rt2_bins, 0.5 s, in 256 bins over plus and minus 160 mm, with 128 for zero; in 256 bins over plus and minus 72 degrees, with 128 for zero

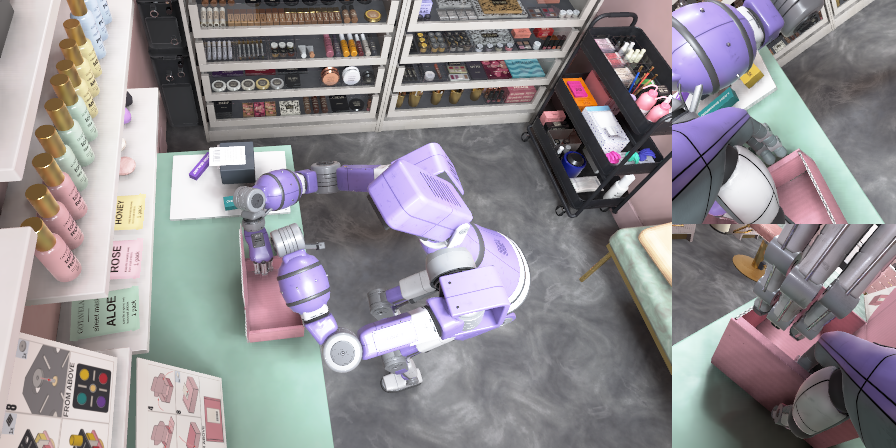R 539 -120 843, 0 0 -100, -10 99 0, 4, tips 16 46 122, 21 65 124, 4 64 124, -12 62 120. L 471 -65 937, 0 24 -97, 0 97 24, 80, tips 15 0 125, 21 -94 125, 4 -94 125, -12 -95 122. Base. Camera 566 588 2180, -17 -51 -84, -98 18 8

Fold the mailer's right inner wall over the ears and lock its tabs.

0 128 128 126 128 128 128 254 126 113 136 129 137 131 128 133 130 128 131 129 128 129 108 128 128 126 42 128 128 128 128 128 128 128 128 128 128 128 128 128 128 128
